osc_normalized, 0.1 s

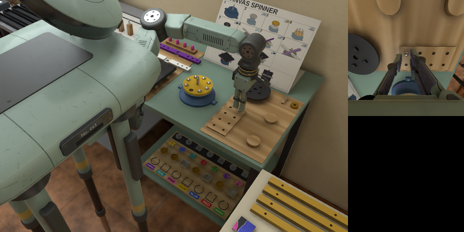R 605 -225 50, 0 0 -100, -100 0 0, 20. Base. Camera -212 -548 836, 55 44 -71, 61 -79 -1

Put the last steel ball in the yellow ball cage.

[0.000, 0.000, -0.044, 0.000, 0.000, 0.000, 0.66, 0.000, 0.000, 0.000]
